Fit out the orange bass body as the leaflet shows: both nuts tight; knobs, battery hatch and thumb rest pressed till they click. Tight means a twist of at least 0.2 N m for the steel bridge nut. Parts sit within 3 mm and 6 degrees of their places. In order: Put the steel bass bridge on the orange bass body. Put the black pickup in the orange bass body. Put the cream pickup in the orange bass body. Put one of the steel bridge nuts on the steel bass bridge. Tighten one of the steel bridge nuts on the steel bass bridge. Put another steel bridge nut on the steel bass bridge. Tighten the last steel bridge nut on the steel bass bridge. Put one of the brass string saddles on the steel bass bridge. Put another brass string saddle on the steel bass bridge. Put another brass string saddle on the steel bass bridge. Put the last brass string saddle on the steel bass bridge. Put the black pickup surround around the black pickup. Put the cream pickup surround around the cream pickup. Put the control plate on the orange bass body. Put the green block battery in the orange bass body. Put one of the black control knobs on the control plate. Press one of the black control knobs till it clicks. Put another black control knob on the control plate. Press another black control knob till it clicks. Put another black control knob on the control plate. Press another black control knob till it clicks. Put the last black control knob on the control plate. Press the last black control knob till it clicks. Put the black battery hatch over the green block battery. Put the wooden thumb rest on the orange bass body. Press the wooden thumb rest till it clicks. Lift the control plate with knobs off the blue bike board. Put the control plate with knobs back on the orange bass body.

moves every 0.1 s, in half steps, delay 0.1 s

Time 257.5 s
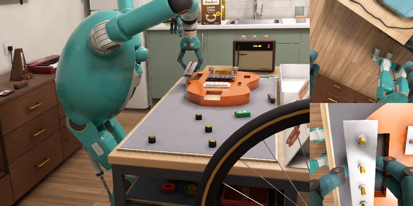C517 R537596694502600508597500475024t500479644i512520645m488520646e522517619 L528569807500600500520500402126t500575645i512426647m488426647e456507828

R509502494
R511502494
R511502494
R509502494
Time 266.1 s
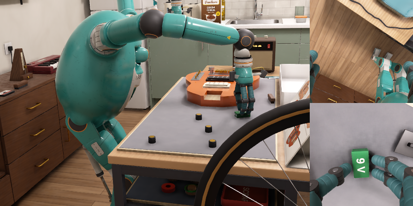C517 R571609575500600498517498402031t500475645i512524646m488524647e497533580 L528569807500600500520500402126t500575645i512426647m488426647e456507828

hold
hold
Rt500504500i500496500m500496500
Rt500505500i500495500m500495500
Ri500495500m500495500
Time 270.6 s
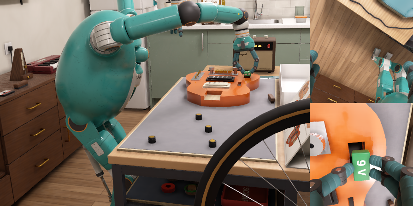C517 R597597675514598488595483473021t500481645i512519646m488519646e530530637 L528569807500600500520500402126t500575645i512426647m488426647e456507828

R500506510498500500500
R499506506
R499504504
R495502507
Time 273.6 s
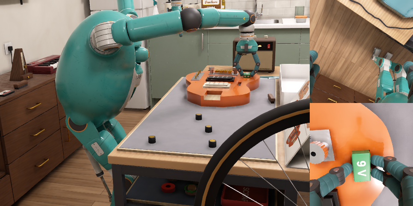C517 R597600677502600498596498472029t500476645i512523646m488523647e532536640 L528569807500600500520500402126t500575645i512426647m488426647e456507828

Ri500502500
hold
Rt500499500
hold
R500498500
R500494500
R500488500
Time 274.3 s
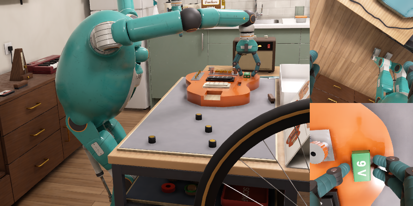C517 R597600677502600498596498472034t500474645i512526647m488525647e532536640 L528569807500600500520500402126t500575645i512426647m488426647e456507828

R500484498500500498500
R500482498501500494500t500502500i500498500m500497500
Rt500504500i500495500m500495500
R498496500m500495500
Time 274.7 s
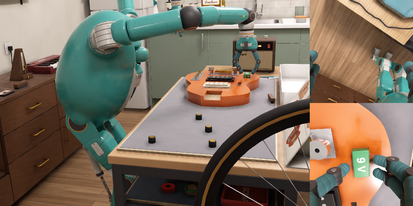C517 R597597677505600498596495472033t500474645i512525647m488524647e531533637 L528569807500600500520500402126t500575645i512426647m488426647e456507828

Rt500504500i500495500m500495500
Rt500504500i500495500m500495500
Rt500504500i500495500m500495500
Rt500504500i500495500m500495500
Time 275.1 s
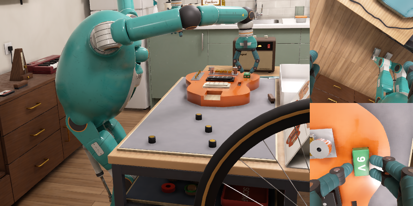C517 R597596677505600498596495472022t500480645i512519647m488518647e531533637 L528569807500600500520500402126t500575645i512426647m488426647e456507828

Rt500504501i500495500m500495500
Rt500504501i500495500m500495500
Rt500504500i500495500m500495500
Rt500506500i500495500m500495500
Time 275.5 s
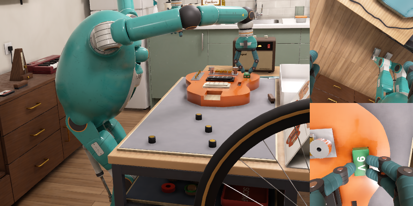C517 R597596677505600498596495472011t500484646i512513647m488513647e531533637 L528569807500600500520500402126t500575645i512426647m488426647e456507828

Rt500506500i500495500m500495500
Rt500505500i500495500m500495500
Rt500505500i500495500m500495500
Rt500503498i500498499m500498499
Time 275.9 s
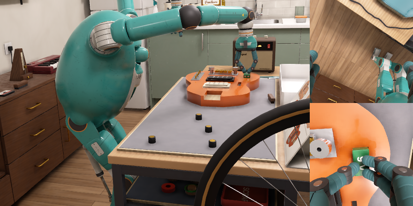C517 R597596677504600498596495472000t500490646i512508647m488507647e531533637 L528569807500600500520500402126t500575645i512426647m488426647e456507828

R500504500t500507497i500495498m500495498
R500510500t500508497i500494498m500494498
R500516500t500507497i500495498m500494498
R500520500t500506498i500495498
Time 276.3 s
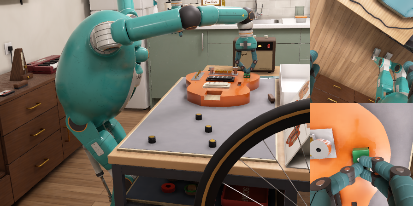C517 R597597677505600498596495472000t500495644i512504646m488504646e531534637 L528569807500600500520500402126t500575645i512426647m488426647e456507828

R500526500t500507497i500495498m500494498
R500530500t500507497i500494498m500494497
R500536500t500508496m500493497
R500538500i500494497
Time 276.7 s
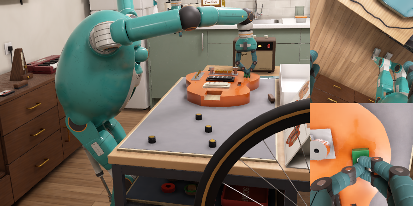C517 R597599677505600499596494472000t500496643i512503645m488502645e531535637 L528569807500600500520500402126t500575645i512426647m488426647e456507828

R500538500t500509496i500493497m500493497
R500538500t500510495m500492497
R500540500i500492497
R500540500t500511494m500491496
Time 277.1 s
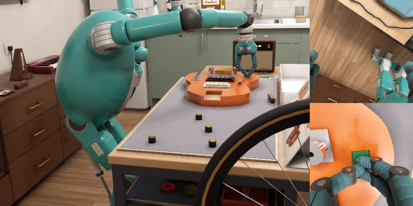C517 R597602677505600499596495472000t500496643i512502645m488502645e532537637 L528569807500600500520500402126t500575645i512426647m488426647e456507828

R498534500t500512494i500491496
R498532498t500512494m500490496
Rt500513494i500490496
Rt500513493i500490495m500489495
hold
R498520498t500514492i500489494m500488494
R496506499
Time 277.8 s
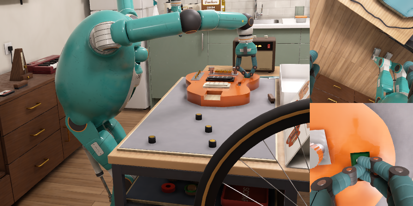C517 R597603677506600499596494472000t500498642i512502644m488502644e532537637 L528569807500600500520500402126t500575645i512426647m488426647e456507828

R495488495t500515492
R491466488e493472485
R473450461t500508495i500494497m500494497e483454446
R448454427t500492501i500509501m500508501e469450402
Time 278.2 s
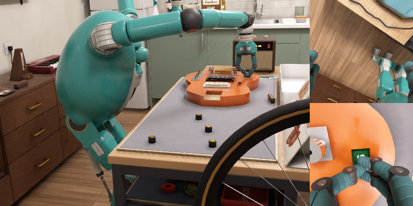C517 R596598675505600498596495472000t500498643i512502644m488502644e530532631 L528569807500600500520500402126t500575645i512426647m488426647e456507828

R435466403t500479503i500520502m500520502e456460378
R429474394t500477503i500522502m500522502e444468377
R426480393i500516502e435472385
R426484393e428480392
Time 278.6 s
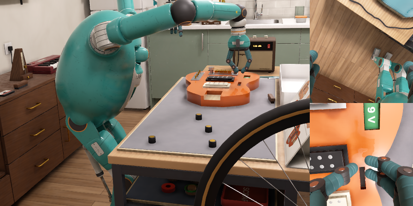C517 R582591655505600498596495472024t500479645i512520646m488520646e518524606 L528569807500600499520499402126t500575645i512426647m488426647e456507828

R426490391i500503500e422488402
R426492391e418492411
R426494391499500504500e414496420
R426498391e409502427
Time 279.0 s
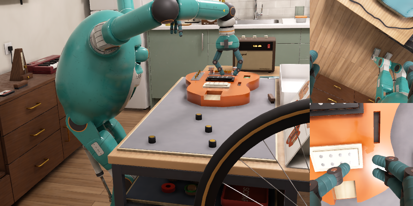C517 R566588631505600498596495472034t500474646i512525647m488525647e500522586 L528569807500600499520499402126t500575645i512426647m488426647e456507828

R426498393e402506433
R426500393500500502500e400508441
R426500391e398510450
R426502391e395512459
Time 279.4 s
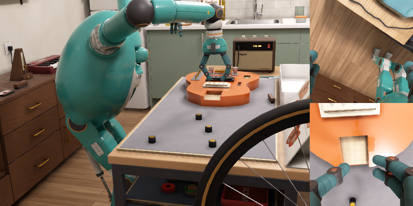C517 R550588608504600499596496472034t500474646i512525647m488525647e478523573 L528569807500600499520499402126t500575645i512426647m488426647e456507828

R426504391
R426504393
R426506393
R426508393498500502500
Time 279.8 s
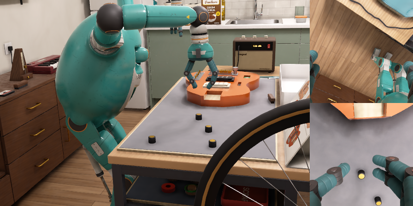C517 R534588584504600499596496472034t500474646i512525647m488525647e456527567 L528569807500600499520499402126t500575645i512426647m488426647e456507828

R428510392
R428510390500500502500
R426512391
R426516393e444512506
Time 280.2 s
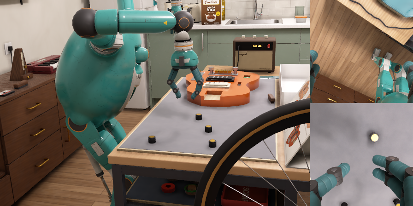C517 R518590561503600499596497472034t500474646i512525647m488525647e440529567 L528569807500600499520499402126t500575645i512426647m488426647e456507828

R429520394e454514506
R429522394e466510505
R430528398e475504505
R435534405e484504503
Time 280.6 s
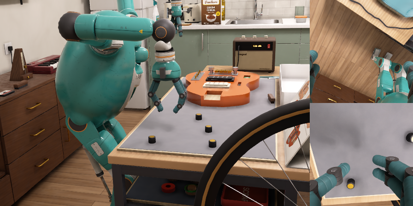C517 R502595538502600499596498472034t500474646i512525647m488525647e431531569 L528569807500600499520500402126t500575645i512426647m488426647e456507828

R452536428
R471534457
R488522480
R496508493
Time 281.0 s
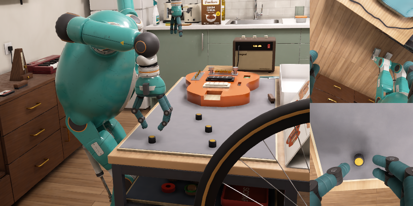C517 R493602525502600499596498472034t500474646i512525646m488525647e431531569 L528569807500600500520500402126t500575645i512426647m488426647e456507828

hold
R500500502
R500502502t500503500i500498500m500497500
R500514502t500503499m500498499
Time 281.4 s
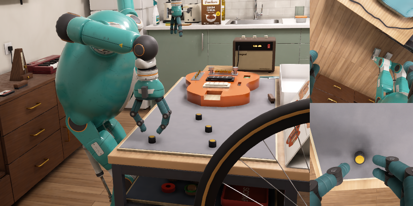C517 R493602524502600499596497472034t500474646i512525646m488525647e431531569 L528569807500600500520500402126t500575645i512426647m488426647e456507828

R499528504t500502500m500498500
R499534504t500502500m500498500
R500532502t500506499i500496499m500496499
R500520502t500501500i500499500m500499500
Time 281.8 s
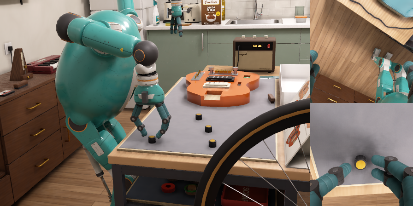C517 R493608525502600499596498472029t500477645i512523646m488523647e432531568 L528569807500600500520500402126t500575645i512426647m488426647e456507828

Rt500504499i500496499m500497499
Rt500498501i500500501m500500501
Rt500501501i500499501m500499501
Rt500503501i500496501m500496501
Rt500505500i500495500m500495500
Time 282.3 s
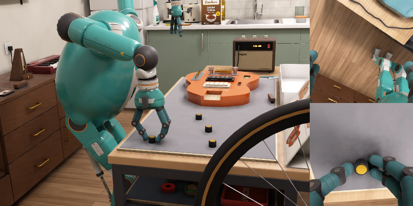C517 R493610525502600499596497472024t500479646i512521647m488520647e432531568 L528569807500600500520500402126t500575645i512426647m488426647e456507828

Rt500506500i500494500m500494500
Rt500506500i500494500m500494500
Rt500501500i500494500m500499500
Rt500502499i500499499m500498499
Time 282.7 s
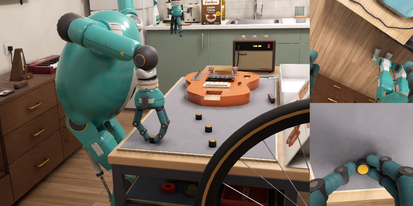C517 R493609525502600499596497472014t500484646i512515647m488516648e432531568 L528569807500600500520500402126t500575645i512426647m488426647e456507828

Rt500506497i500497498m500495498
Rt500511496i500495497m500492497
Rt500512495i500492497m500490496
hold
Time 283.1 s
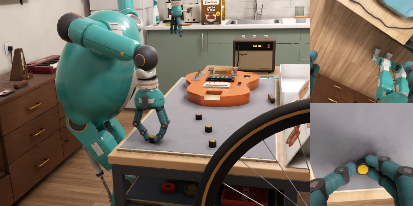C517 R493610525502600499596497472012t500485645i512514646m488516647e432531568 L528569807500600500520500402126t500575645i512426647m488426647e456507828

hold
R504484509
R507464525
R518454558
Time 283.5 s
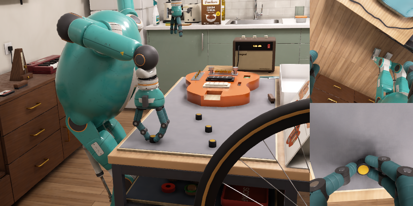C517 R493608526502600499596498472012t500486645i512514646m488515647e432531568 L528569807500600500520500402126t500575645i512426647m488426647e456507828

R529454588e473504508
R532460606
R536466613
R537472617500500500500
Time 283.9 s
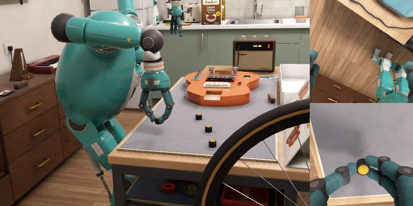C517 R499598546502600498596497472012t500486645i512514646m488515647e427531570 L528569807500600500520500402126t500575645i512426647m488426647e456507828

R539476620e515500495
R538480621e525502491
R537482619
R537484619
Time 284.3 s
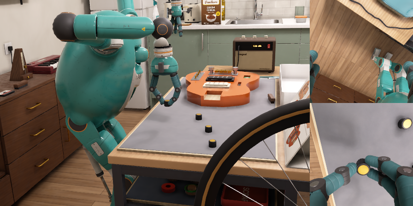C517 R507593571503600497596497472012t500486645i512514646m488515647e432530569 L528569807500600500520500402126t500575645i512426647m488426647e456507828

R539486620500500500500
R539488620
R538490621
R537492619
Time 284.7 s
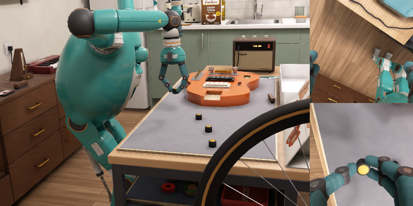C517 R515590597502600497596497473012t500486645i512514646m488515647e449527567 L528569807500600500520500402126t500575645i512426647m488426647e456507828

R539494619500500498500
R539494620e619478522
R538496621e622470538
R538498621e622474548
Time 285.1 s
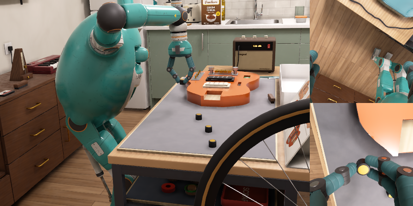C517 R524589623503600496596496473012t500486645i512514646m488515647e474522572 L528569807500600500520500402126t500575645i512426647m488426647e456507828

R539500620e623480562
R539504620
R539506619
R534510615
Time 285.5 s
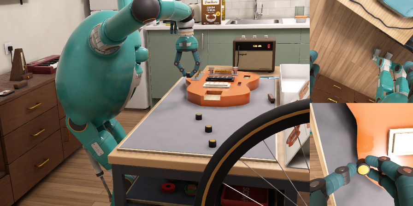C517 R532589649503600496596496473012t500486645i512514646m488515647e500519587 L528569807500600500520500402126t500575645i512426647m488426647e456507828

R532514606e582494587
R525516581
R517514552
R507508525
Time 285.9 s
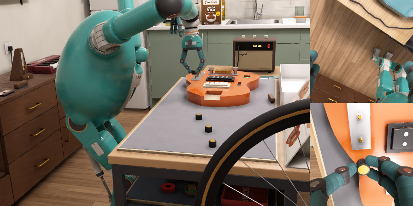C517 R538592669503600496596496473012t500486645i512514646m488515647e514519602 L528569807500600500520500402126t500575645i512426647m488426647e456507828

hold
hold
hold
R500502502500502500500
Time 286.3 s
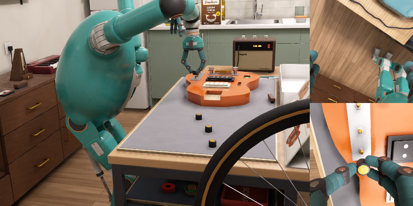C517 R539593671503600496596496473012t500486645i512514646m488515647e515519603 L528569807500600500520500402126t500575645i512426647m488426647e456507828

R501504506500506500500
R504504507500510500500
R504504509500510500500
R502506512500510498500
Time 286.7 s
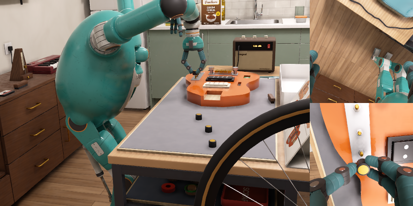C517 R539593672503600496595496468012t500486645i512514646m488515647e516519605 L528569807500600500520500402126t500575645i512426647m488426647e456507828

R502506512500510498500
R502504510500510500500
R502504508500504500500
R501504504500486500500
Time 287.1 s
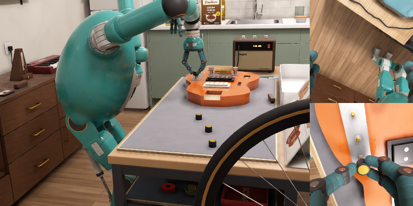C517 R540595675503600496592495461012t500486645i512514646m488515647e517519607 L528569807500600500520500402126t500575645i512426647m488426647e456507828

R500504502500470500500
R500502500500462500500
R500502498500462500500
R500504498500462500500
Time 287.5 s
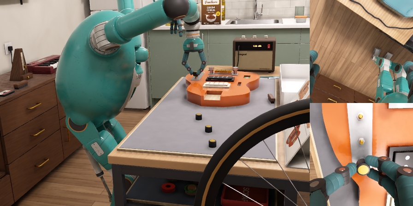C517 R540595675504600497598495482012t500486645i512514646m488515647e517521606 L528569807500600500520500402126t500575645i512426647m488426647e456507828

R500506498500470500500
R500508500500492500500
R500510500500514500500
R500510500500520500500e501494504
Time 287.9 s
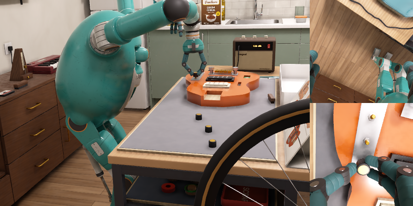C517 R539597675505600497600495496012t500486645i512514646m488515647e518523606 L528569807500600500520500402126t500575645i512426647m488426647e456507828

R500506500500512500500
hold
hold
Rt500506498i500495499m500493498
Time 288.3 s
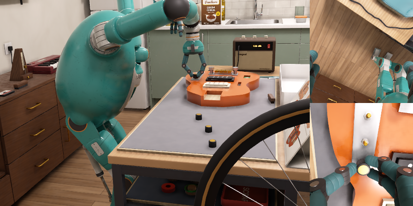C517 R539598675504600497599495488012t500486645i512514646m488515647e518522606 L528569807500600500520500402126t500575645i512426647m488426647e456507828

Rt500502500i500499500m500498500
Rt500499500i500501500m500501500
R500500500t500498500i500502500m500502500
Rt500497499i500503499m500504499
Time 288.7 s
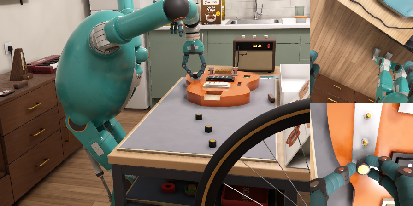C517 R539598675504600497599495488015t500484646i512515647m488517647e518522606 L528569807500600500520500402126t500575645i512426647m488426647e456507828

Rt500494500i500505500m500505500
Rt500493500i500507500m500506500
Rt500495500m500504500
Ri500503500m500502500
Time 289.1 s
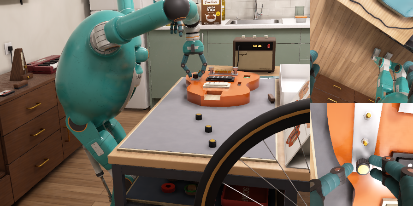C517 R539598675504600497599495488027t500477645i512521647m488522647e518522606 L528569807500600500520500402126t500575645i512426647m488426647e456507828

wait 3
R500498500
hold
R500494500
R500484500
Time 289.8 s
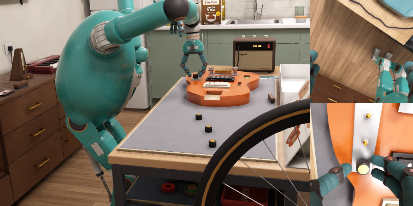C517 R539597675504600497599495488029t500477645i512522647m488523647e518521606 L528569807500600500520500402126t500575645i512426647m488426647e456507828

R504476499
R516480497502500500500
R525486495504500499500
R529496494
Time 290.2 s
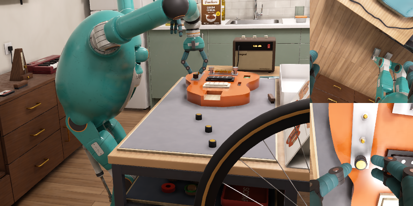C517 R542593675505600498599495488029t500477645i512522647m488523647e517520605 L528569807500600500520500402126t500575645i512426647m488426647e456507828

R526504497502500500500
R514510499
R504516499
R502528500
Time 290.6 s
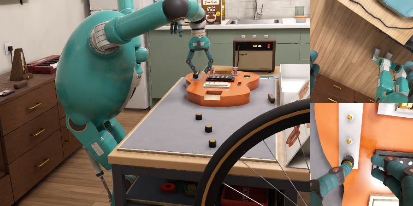C517 R546594674505600499599495488029t500477645i512522647m488523647e517522605 L528569807500600500520500402126t500575645i512426647m488426647e456507828

R502538500
R504536499t500498502
hold
Rt500496504
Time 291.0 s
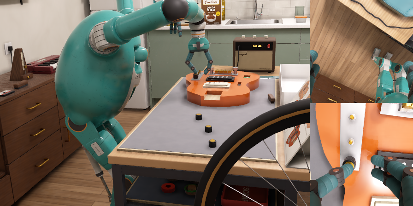C517 R545595674504600500599496488026t500479643i512522647m488523647e518523605 L528569807500600500520500402126t500575645i512426647m488426647e456507828

R506534499t500495505
R505528497
R504512497t500494505
R501498496t500493505
